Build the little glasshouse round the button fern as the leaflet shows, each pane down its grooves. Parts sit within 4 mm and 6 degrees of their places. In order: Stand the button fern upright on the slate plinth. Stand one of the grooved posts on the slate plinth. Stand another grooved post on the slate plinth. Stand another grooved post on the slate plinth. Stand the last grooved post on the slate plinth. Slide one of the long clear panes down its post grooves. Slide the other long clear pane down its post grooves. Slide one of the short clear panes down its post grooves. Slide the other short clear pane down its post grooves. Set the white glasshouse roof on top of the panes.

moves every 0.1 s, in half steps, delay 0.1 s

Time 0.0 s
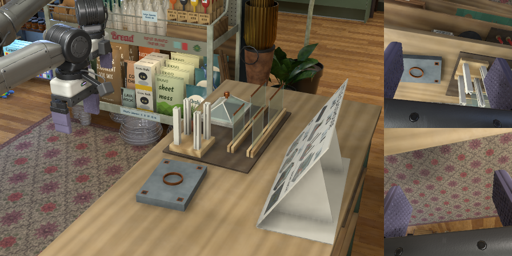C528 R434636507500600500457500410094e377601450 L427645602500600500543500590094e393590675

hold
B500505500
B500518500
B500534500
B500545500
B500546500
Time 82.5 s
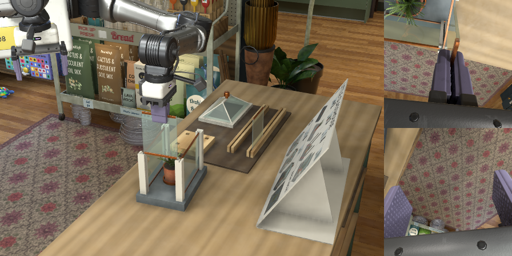C528 R410618533500600500404500471094e329583537 L478651534500600500468500405002e498618612

L500514500
hold
hold
hold
L500518500
L500538500
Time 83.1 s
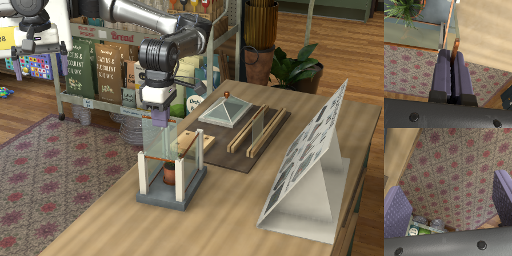C528 R410618533500600500404500471094e329583537 L478653534500600500468500405002e498619612

L500558500500502500500
L499566498
L499572498
L500570500
L501562502
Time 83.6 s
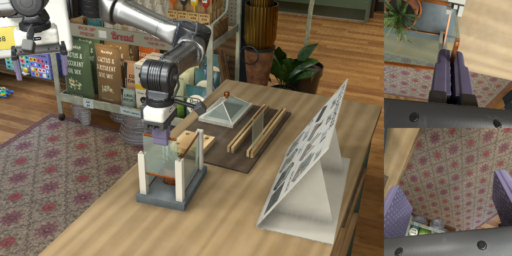C528 R410618533500600500404500471094e329583537 L478669533500600500467500406002e497627613

L500552500
L500540500
L500528500
L500516500
hold
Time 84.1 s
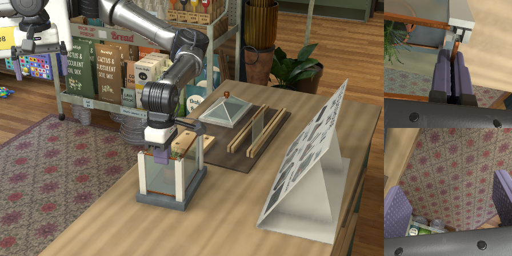C528 R410618533500600500404500471094e329583537 L478681534500600500467500406002e496631613

hold
L500500500500500500522
hold
hold
hold
hold
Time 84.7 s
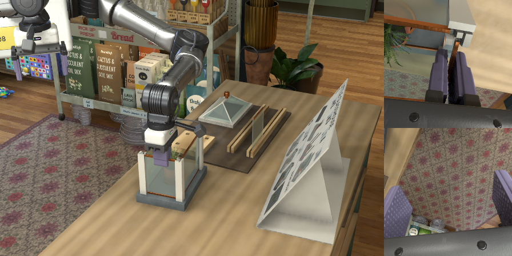C528 R410618533500600500404500471094e329583537 L478681534500600500467500406015e496631613

hold
L500496500
L500478500e504486500
L503458501e509474501
L514446512500496500500
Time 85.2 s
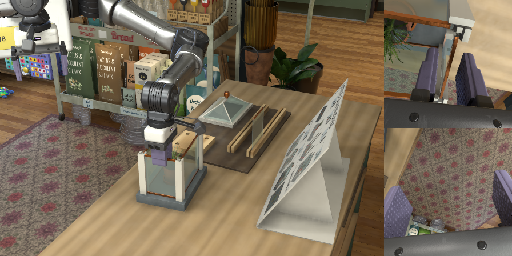C528 R410618533500600500404500471094e329583537 L478676534500600500467500406024e497628613

L527448528501490502508
L551464554501476502500
L574480577500460500500
L589494592500448500500
L592500594500444500500
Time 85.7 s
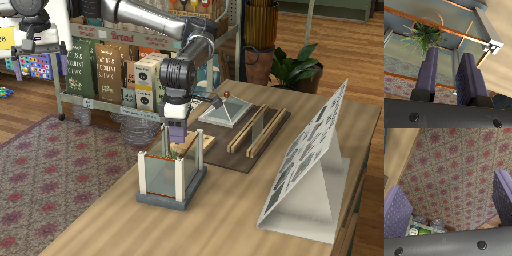C528 R410618533500600500404500471094e329583537 L496668552499600500499500400032e506624630

L592504594500442500500
L592502594500442500500
L593502595503442501500
L593502595500442500500
L593502595500442500500
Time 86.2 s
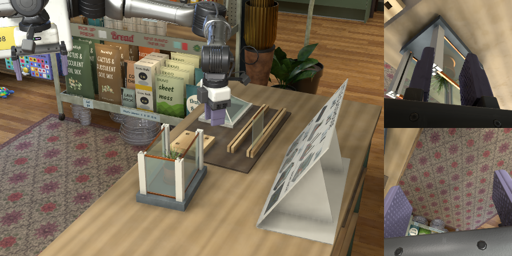C528 R410618533500600500404500471094e329583537 L521669577500600499551500414032e512618656

L592502594500442500500
L592502594500442500500
L592504594502444499500
L585510588502450499500
L573518575500460500500
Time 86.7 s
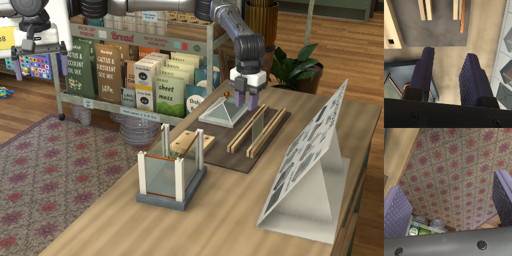C528 R410618533500600500404500471094e329583537 L544670601500600500586500449032e512610674

L551528554500476500500
L530532531500490500500
L511524511
hold
hold
